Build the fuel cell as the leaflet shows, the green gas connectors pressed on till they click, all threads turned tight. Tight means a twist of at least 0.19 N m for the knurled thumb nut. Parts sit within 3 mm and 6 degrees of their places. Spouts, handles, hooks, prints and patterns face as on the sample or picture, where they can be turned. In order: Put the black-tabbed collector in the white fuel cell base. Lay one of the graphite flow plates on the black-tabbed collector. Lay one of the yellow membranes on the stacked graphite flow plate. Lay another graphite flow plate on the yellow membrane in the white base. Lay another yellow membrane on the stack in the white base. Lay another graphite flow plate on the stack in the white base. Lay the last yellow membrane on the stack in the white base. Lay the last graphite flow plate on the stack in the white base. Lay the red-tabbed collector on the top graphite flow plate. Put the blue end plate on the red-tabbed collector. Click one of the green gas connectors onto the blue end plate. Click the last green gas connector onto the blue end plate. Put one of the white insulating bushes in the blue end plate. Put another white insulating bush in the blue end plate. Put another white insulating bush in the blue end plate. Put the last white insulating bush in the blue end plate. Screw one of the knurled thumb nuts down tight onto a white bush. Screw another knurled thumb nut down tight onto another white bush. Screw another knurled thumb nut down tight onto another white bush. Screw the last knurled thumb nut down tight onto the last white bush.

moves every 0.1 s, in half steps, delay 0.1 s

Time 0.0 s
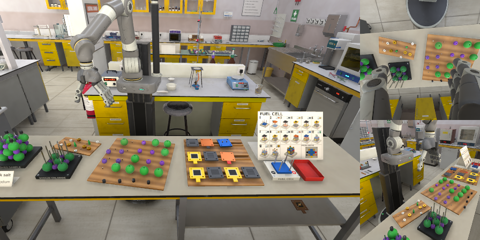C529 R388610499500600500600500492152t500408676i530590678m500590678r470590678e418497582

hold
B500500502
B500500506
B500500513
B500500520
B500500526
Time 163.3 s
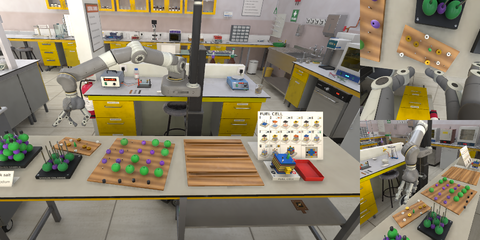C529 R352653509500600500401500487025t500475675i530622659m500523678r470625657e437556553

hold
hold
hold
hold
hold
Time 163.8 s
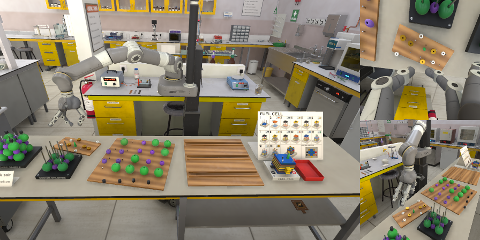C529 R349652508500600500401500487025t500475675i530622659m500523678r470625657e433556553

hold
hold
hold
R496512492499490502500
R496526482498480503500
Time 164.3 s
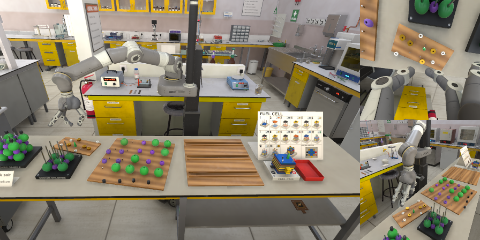C529 R348652509500600500401500487025t500475675i530622659m500523678r470625657e433556553

R493538475496474505500
R492542474496470505500
R492544474498468506500
R491546476497466508500
R494546478497468508500
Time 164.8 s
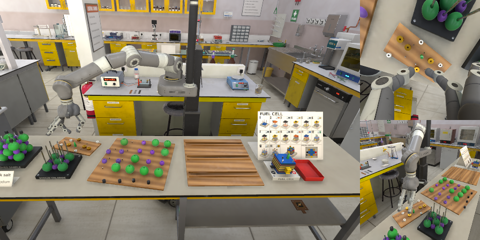C529 R346662502496600498408496462025t500475675i530622659m500523678r470625657e430563552

R496542485498472506500
R499532492498482503500
R500518497499492502500
R500508500
R500504500
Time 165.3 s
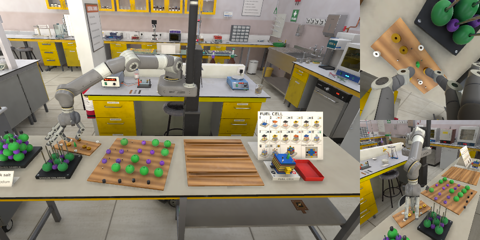C529 R345672498493600495418491443025t500475675i530622659m500523678r470625657e428569552

R500502500499500502500
hold
hold
hold
hold
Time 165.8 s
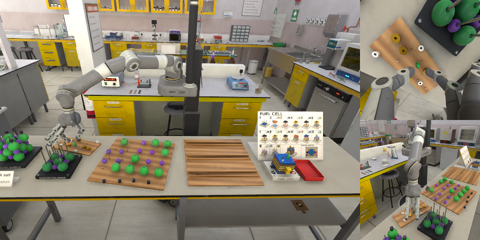C529 R345673498492600495419490443025t500475675i530622659m500523678r470625657e428569551

hold
R500498503
R499498504
hold
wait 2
R502514501
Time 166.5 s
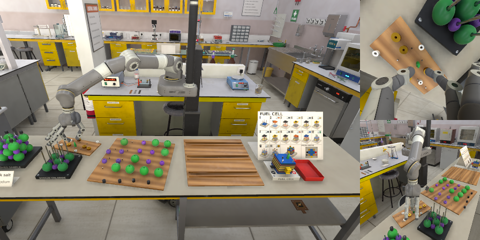C529 R345673499492600495419490443025t500475675i530622659m500523678r470625657e428568552

R500528503
R500534503
R499532502
R499524502
R500516500
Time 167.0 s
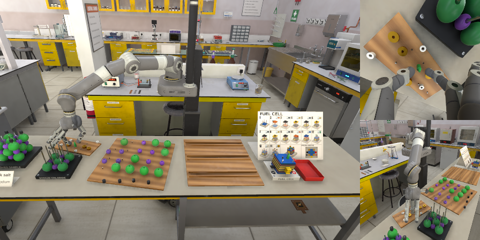C529 R345680499492600495419491443025t500475675i530622659m500523678r470625657e427572551

R501506498
hold
hold
hold
Rt500503500i500502498m500496500
Rt500504500m500495500
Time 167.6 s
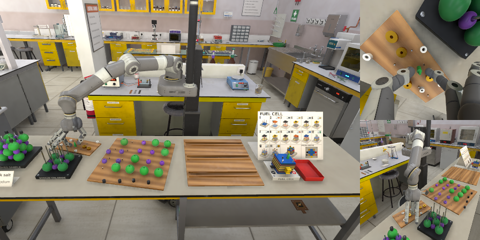C529 R345682499492600495419491443025t500475675i530622659m500523678r470625657e427574551

hold
Rt500504500m500495500
Rt500504500m500495500
Rt500504500m500495500
Rt500504500m500495500
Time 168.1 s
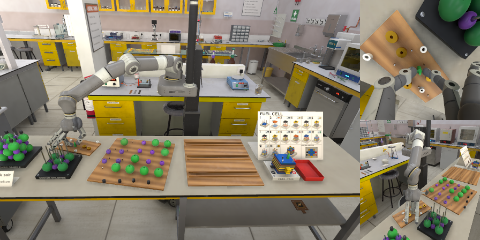C529 R345682499492600495419490443012t500480675i530621660m500516678r470625657e427574551

Rt500499501m500499500
Rt500502499i500502498m500494497r500498501
Rt500506497i500499501m500489495r500495505
Rt500509496i500494504m500486494r500493506
R499492502i500492506r500492506
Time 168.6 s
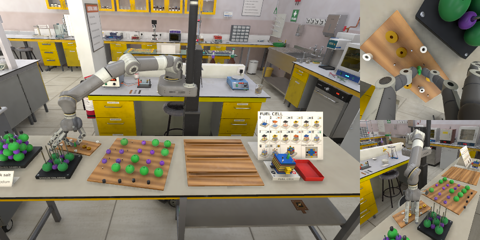C529 R345682499492600495419491443008t500482675i530620661m500513677r470622659e427574551

R502480501t500509497i500492506r500492506
R503460500500506497500i500492505r500492506
R507442500501514496500i500492505r500492505
R516428499502524494500t500508497i500492505r500492505
R531420495503530492500i500492505r500492505
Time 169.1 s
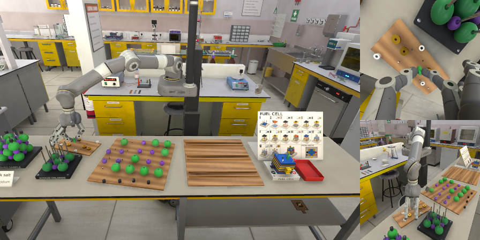C529 R346672499494600495414492449007t500482675i530607670m500513677r470609669e428568552

R543422492504532491500i500492504r500492505e535462486
R546430492506532492500r500492505e536466485
R538446493505526494500
R527464497504516495500i500496502r500496502
R513484500502508497500
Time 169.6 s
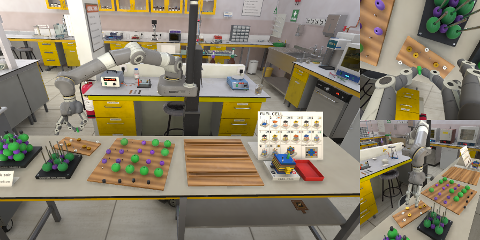C529 R357653497499600499403499474007t500482675i530598675m500513677r470599675e437557549

hold
R500500500
hold
Ri500499500r500499500 B499500500
B492500502
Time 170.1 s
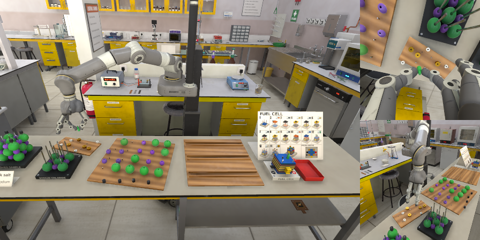C529 R358652497500600500403500476007t500482675i530595676m500513677r470597676e438556549

B478500504
Rr500498500 B464500507
B453500509
B446499511
B444499511
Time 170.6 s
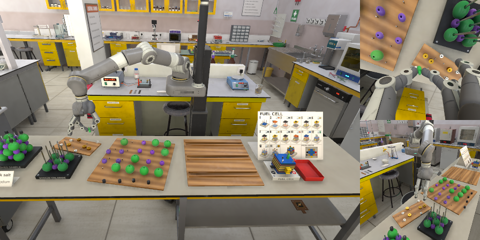C529 R378652494500600500403500474007t500482675i530594676m500513677r470594676e453556548

B448500509
B457500506
B469500506
B483500504
B495500503
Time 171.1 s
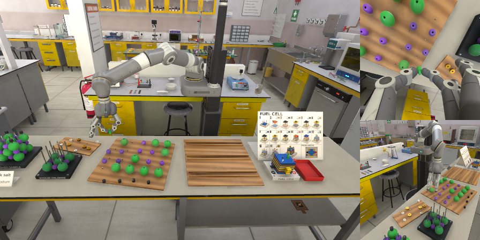C529 R406652491500600500404500471007t500482675i530594676m500513677r470594676e482556547

B500500508
B501500515
B500500523
R505498496 B500500531
B500500539
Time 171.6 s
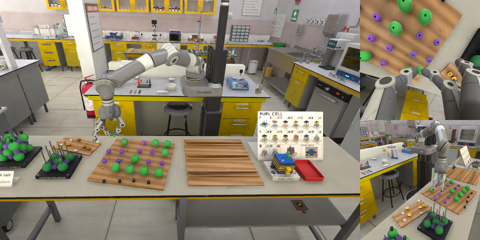C529 R414652484500600500406500466007t500482675i530594676m500513677r470594676e487556544

R503500500 B500500545
B500500552
B500500558
B500500563
R500500500 B500500568
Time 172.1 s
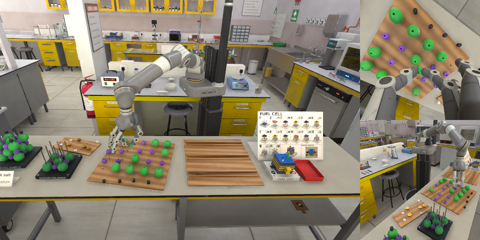C529 R445652460500600500415500448007t500482675i530594676m500513677r470594676e503556535

B500500572
R503500500 B500500575
B500500578
B500500579
B500500580
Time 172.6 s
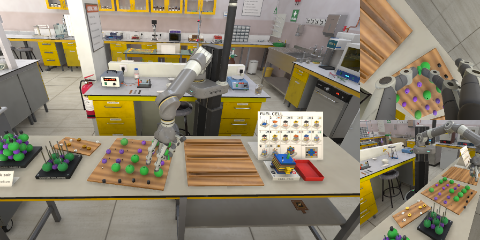C529 R497652438500600500433500426007t500482675i530594676m500513677r470594676e530556526

B500500581
B500500581
B500500579
B500500577
B500500574
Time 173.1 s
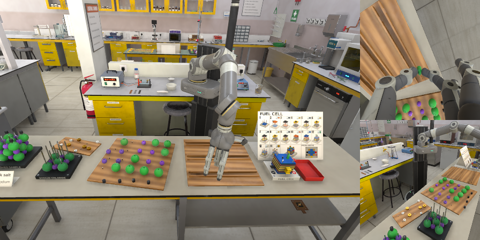C529 R557652432500600500459500409007t500482675i530594676m500513677r470594676e562556526

B500500570
B500500565
R497498500 B500500560
B500500555
B500500549
